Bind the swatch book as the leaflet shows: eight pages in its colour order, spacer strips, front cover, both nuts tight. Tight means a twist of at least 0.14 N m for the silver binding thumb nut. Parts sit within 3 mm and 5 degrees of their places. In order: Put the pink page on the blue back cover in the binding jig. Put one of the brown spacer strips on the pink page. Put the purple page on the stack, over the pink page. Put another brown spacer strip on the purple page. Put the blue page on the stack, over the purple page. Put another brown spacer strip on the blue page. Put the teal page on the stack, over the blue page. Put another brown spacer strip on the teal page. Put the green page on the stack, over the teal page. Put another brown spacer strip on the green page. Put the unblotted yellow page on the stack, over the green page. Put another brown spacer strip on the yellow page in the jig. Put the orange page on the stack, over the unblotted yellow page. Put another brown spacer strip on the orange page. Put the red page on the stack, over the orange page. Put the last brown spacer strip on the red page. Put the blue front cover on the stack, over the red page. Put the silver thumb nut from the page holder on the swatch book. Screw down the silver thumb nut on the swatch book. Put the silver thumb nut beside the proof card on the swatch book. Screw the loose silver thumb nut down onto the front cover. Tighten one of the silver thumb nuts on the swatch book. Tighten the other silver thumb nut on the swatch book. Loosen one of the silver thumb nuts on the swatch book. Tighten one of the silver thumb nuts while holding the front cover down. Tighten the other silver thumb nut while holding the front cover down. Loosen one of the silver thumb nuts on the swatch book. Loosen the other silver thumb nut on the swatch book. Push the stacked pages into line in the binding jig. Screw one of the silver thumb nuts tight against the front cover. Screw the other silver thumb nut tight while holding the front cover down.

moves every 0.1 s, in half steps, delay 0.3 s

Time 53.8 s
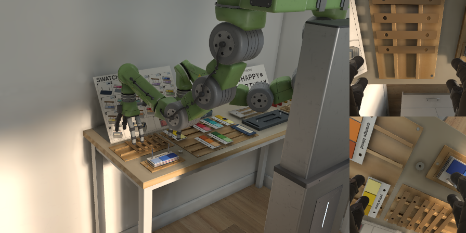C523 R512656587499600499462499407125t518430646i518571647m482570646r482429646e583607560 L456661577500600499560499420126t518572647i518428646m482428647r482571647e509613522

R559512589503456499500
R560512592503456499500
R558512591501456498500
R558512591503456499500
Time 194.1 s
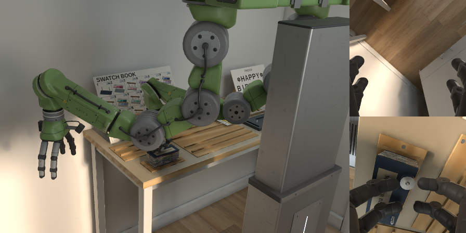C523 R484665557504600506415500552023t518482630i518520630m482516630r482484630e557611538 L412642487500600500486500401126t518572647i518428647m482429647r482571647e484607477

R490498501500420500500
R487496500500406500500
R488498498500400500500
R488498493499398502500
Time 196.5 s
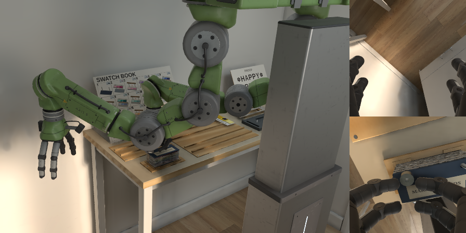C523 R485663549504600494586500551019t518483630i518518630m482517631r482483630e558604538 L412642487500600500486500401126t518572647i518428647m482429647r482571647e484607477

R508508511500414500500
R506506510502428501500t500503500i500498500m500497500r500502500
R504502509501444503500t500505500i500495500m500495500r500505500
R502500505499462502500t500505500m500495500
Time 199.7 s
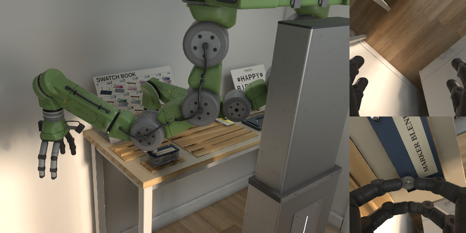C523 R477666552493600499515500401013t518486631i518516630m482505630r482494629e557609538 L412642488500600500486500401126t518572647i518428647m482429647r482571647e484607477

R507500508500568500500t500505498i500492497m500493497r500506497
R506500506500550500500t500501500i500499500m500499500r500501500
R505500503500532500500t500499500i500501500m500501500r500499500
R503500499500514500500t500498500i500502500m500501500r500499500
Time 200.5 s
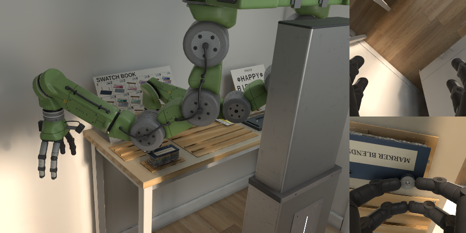C523 R478666556495600504433500426017t518484631i518517631m482507631r482493630e557610538 L412642487500600500486500401126t518572647i518428647m482429647r482571647e484607477

Rt500499500i500499500r500493501
R501494498499492502500t500502500i500497500m500504500r500496501
R499486497500480500500
R500484496500462500500
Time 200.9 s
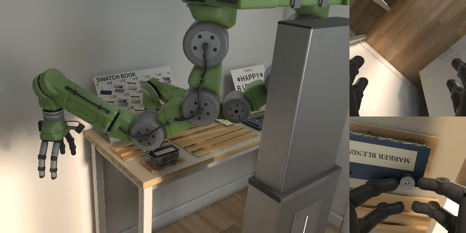C523 R479666556495600505433500425024t518480631i518520630m482514630r482486630e557610538 L412642487500600500486500401126t518572647i518428647m482429647r482571647e484607477

R499492493500444500500
R499496490500428500500t500499500i500501500m500502500r500498500
R499498486502412501500
R501500485500402500500
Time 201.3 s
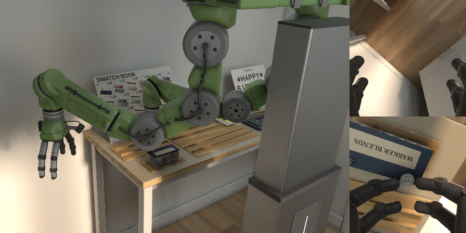C523 R478664555494600503451500413019t518482631i518518630m482517630r482483630e557609538 L412642487500600500486500401126t518572647i518428647m482429647r482571647e484607477

R504498484500398500500
R506498485499398502500
R510498485499398502500
R513498489500398500500
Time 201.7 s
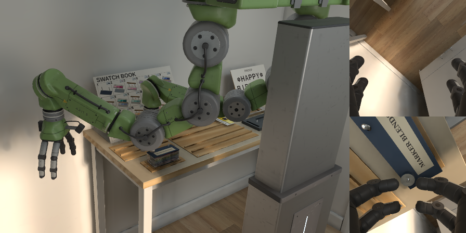C523 R477663552494600499516500401021t518482630i518518630m482518630r482482631e557609538 L412642487500600500486500401126t518572647i518428647m482429647r482571647e484607477

R515500490500398500500
R516502491500398500500
R517510493502398501500
R515512497502406501500
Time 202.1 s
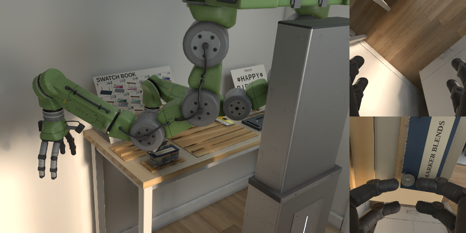C523 R479663549496600494580500440021t518482630i518519630m482519630r482481631e558607538 L412642487500600500486500401126t518572647i518428647m482429647r482571647e484607477

R514508499500420500500
R512504502500438500500
R510502503500454500500
R506500501500470500500
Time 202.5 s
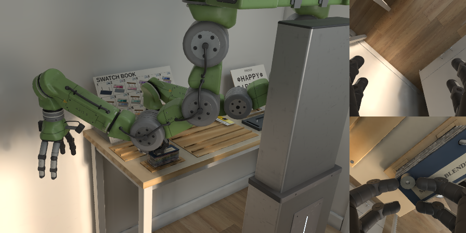C523 R482666548501600493600500509021t518482630i518519630m482519630r482481631e558606538 L412642487500600500486500401126t518572647i518428647m482429647r482571647e484607477

R504498500
hold
hold
hold
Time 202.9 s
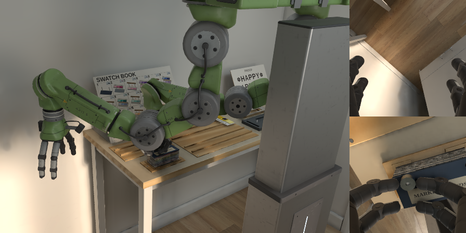C523 R484666549503600494592500538021t518482630i518519630m482519630r482481631e558605538 L412642487500600500486500401126t518572647i518428647m482429647r482571647e484607477

R505498498t500503500i500497500m500498500r500503500
Rt500506500i500495500m500496500r500505500
Rm500496500
Rt500499500i500495500m500496500r500505500
Ri500500499m500496500r500505500
Ri500500499m500496500r500505500
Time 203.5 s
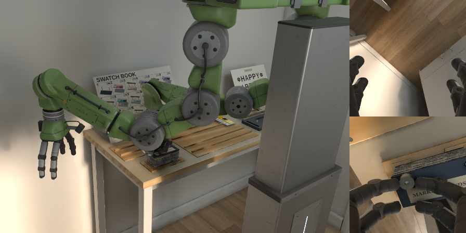C523 R484666548503600494592500538017t518483631i518517630m482517630r482483631e558605538 L412642487500600500486500401126t518572647i518428647m482429647r482571647e484607477

Rm500496500r500505500
Rm500495500r500505500
Rr500505500
Rm500495500r500504500
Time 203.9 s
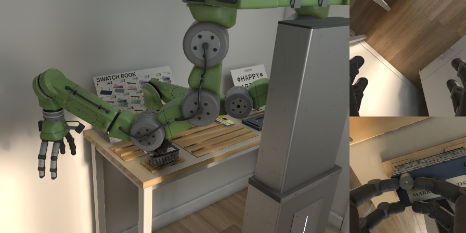C523 R484666548503600494593500538017t518482631i518516631m482512630r482489631e559605538 L412642487500600500486500401126t518572647i518428647m482429647r482571647e484607477

Rm500495500
Rt500507497i500492496m500493495r500508495
Rt500513493i500483491m500485489r500516488
Rt500517490i500478486m500480483r500522482
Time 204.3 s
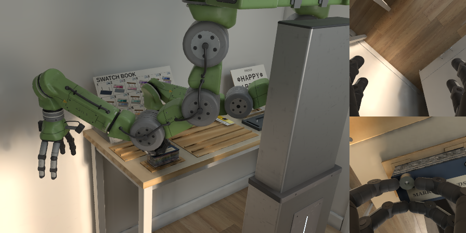C523 R484666548503600494593500538018t518482631i518516630m482508631r482494631e558605538 L412642487500600500486500401126t518572647i518428647m482429647r482571647e484607477

Rm500481486r500520484
Ri500478486m500480485r500521484
hold
hold
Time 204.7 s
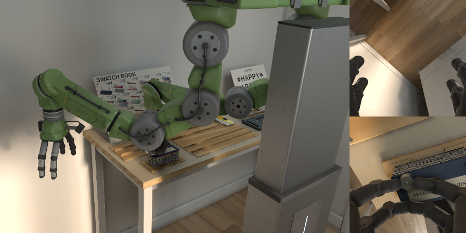C523 R484666548503600494593500538013t517485630i518515630m482506629r482496629e558605538 L412642487500600500486500401126t518572647i518428647m482429647r482571647e484607477

R501500498500510500500
R499500497500522500500
R499498497499532502500
R496498498499542502500
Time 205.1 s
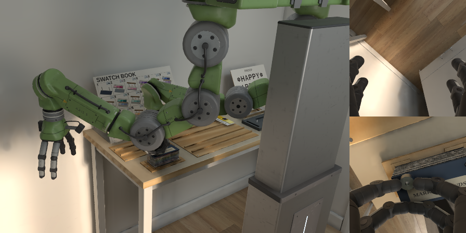C523 R484666548503600494593500537013t517485630i518514630m482506629r482496629e558605538 L412642487500600500486500401126t518572647i518428647m482429647r482571647e484607477

R496500500500548500500
R494500499500550500500
R496500500500548500500
R496498500499548502500
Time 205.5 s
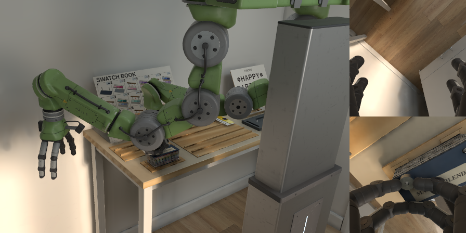C523 R483666548501600493599500511013t517485630i518514630m482506629r482496629e558606538 L412642487500600500486500401126t518572647i518428647m482429647r482571647e484607477

R495498502499548502500
R496500503500544500500
R499500502500528500500
hold
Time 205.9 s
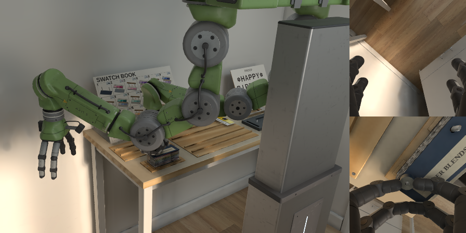C523 R481666548498600493597500474013t517485630i518514630m482506629r482496629e558607538 L412642488500600500486500401126t518572647i518428647m482429647r482571647e484607477

hold
hold
hold
Rt501508496i499488494m500489494r500511493
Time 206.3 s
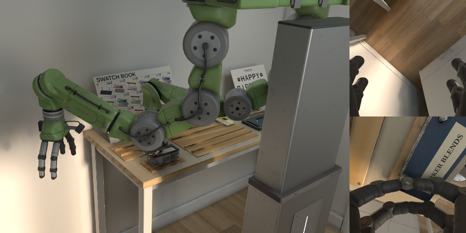C523 R480666549497600493591500458013t517485630i518514630m482506629r482496629e558607538 L412642487500600500486500401126t518572647i518428647m482429647r482571647e484607477

Rt500500501i500499500m500499500r500501500
Rt500499500i500501500m500501500r500499500
Rt500498500i500502500m500501500r500499500
Rt500498499i500502500m500502499r500499499
R503498499t500497499i500503500m500502499r500498499
Rt500494501i500506500m500510500r500490500
Rt501497500i500504500r500488500
Rt501500500i500501501m500508501r500490501
Rt501503500i500498501m500504501
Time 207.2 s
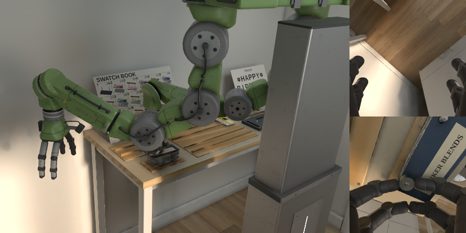C523 R480666549497600493591500459019t517482630i518517630m482509629r482493630e558608538 L412642488500600500486500401126t518572647i518428647m482429647r482571647e484607477

hold
Rt500501500
hold
hold
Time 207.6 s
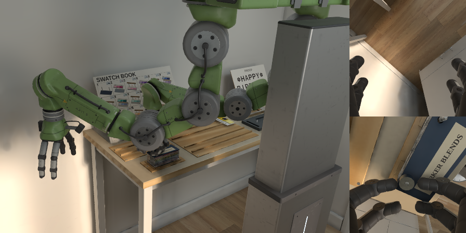C523 R480666549497600493591500459023t518481631i518520631m482518630r482482630e558608538 L412642487500600500486500401126t518572647i518428647m482429647r482571647e484607477

hold
Rt500503500i500497500m500497500r500503500
Rt500505500i500495500m500495500r500505500
Ri500495500
Rt500499500i500495500m500495500r500505500
Ri500500499m500495500r500505500
Rm500495500r500505500
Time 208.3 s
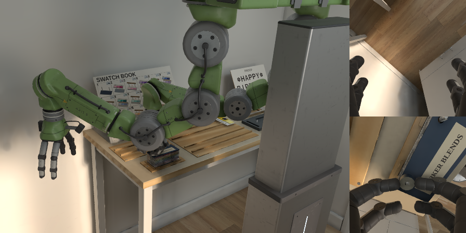C523 R480666549497600493591500459016t518484631i518516631m482516630r482485631e558607538 L412642487500600500486500401126t518572647i518428647m482429647r482571647e484607477

Rm500495500r500505500
Rm500495500r500505500
Rm500495500r500505500
Rt500504499i500495498m500497498r500504498
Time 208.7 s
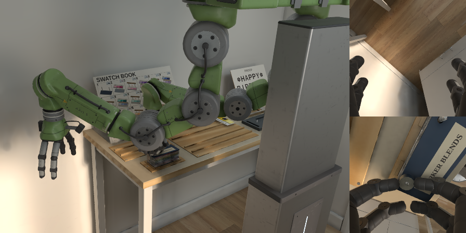C523 R480666549497600493591500459017t518482631i518516631m482510630r482490631e558608538 L412642487500600500486500401126t518572647i518428647m482429647r482571647e484607477

Rt500510495i500487493m500489492r500511492
Rt500515491i500479487m500482485r500518485
Rt500515491i500478486m500481485r500519485
R501498498t500516491i500477486m500480486r500520486
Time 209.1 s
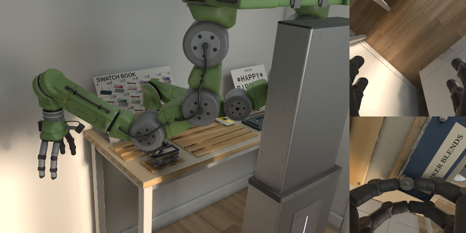C523 R480666549497600493591500459015t518484631i518515630m482507630r482494631e558607538 L412642487500600500486500401126t518572647i518428647m482429647r482571647e484607477

hold
hold
Ri500477485
R503498499500502500500
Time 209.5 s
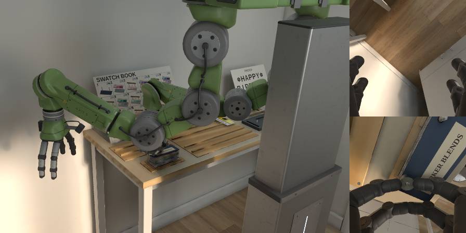C523 R480666549497600493591500459013t518486630i518514630m482505629r482495629e558607538 L412642488500600500486500401126t518572647i518428647m482429647r482571647e484607477

R503498499500510500500
R500500500502520501500
R499500502502534501500
R498498504500542500500
R499500502500534500500
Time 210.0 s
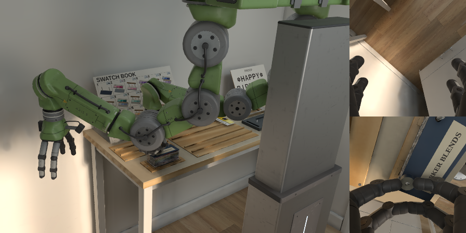C523 R480666549497600494589500454013t518486630i518514630m482505629r482495629e558607538 L412642487500600500486500401126t518572647i518428647m482429647r482571647e484607477

R500500500499522502500
R502498501499518502500
R502498501500516500500
R502500501500516500500
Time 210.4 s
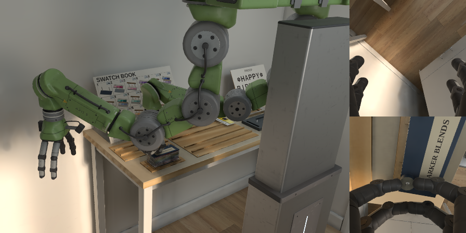C523 R479666549495600495574500433013t518486630i518514630m482505629r482495629e558608538 L412642487500600500486500401126t518572647i518428647m482429647r482571647e484607477

R502500501500518500500
R501500503500530500500
R500500504500542500500
R500498504500548500500
